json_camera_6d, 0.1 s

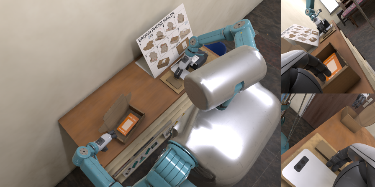R 274 -137 1410, 6 47 88, -73 62 -29, 81, tips 15 -1 125, 21 95 126, 4 95 125. L -161 266 1162, 18 32 93, -55 82 -18, 63, tips 15 -8 124, 21 -85 126, 4 -85 125. Base. Camera 1223, -6 -47 -88
{"right": {"position": [0.274, -0.137, 1.410], "rotation": [0.684, 0.623, -0.379, -0.727, 0.624, -0.285], "gripper": 0.081, "thumb": [0.015, -0.001, 0.125], "index": [0.021, 0.095, 0.126], "middle": [0.004, 0.095, 0.125]}, "left": {"position": [-0.161, 0.266, 1.162], "rotation": [0.819, 0.476, -0.320, -0.545, 0.819, -0.177], "gripper": 0.063, "thumb": [0.015, -0.008, 0.124], "index": [0.021, -0.085, 0.126], "middle": [0.004, -0.085, 0.125]}, "base": [0.000, 0.000, 0.000]}

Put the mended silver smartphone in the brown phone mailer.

{"right": {"position": [0.274, -0.137, 1.410], "rotation": [0.684, 0.623, -0.380, -0.727, 0.624, -0.285], "gripper": 0.067, "thumb": [0.015, 0.007, 0.125], "index": [0.021, 0.086, 0.126], "middle": [0.004, 0.085, 0.125]}, "left": {"position": [-0.161, 0.266, 1.162], "rotation": [0.819, 0.476, -0.320, -0.545, 0.819, -0.177], "gripper": 0.063, "thumb": [0.015, -0.008, 0.125], "index": [0.021, -0.085, 0.126], "middle": [0.004, -0.086, 0.126]}, "base": [0.000, 0.000, 0.000]}
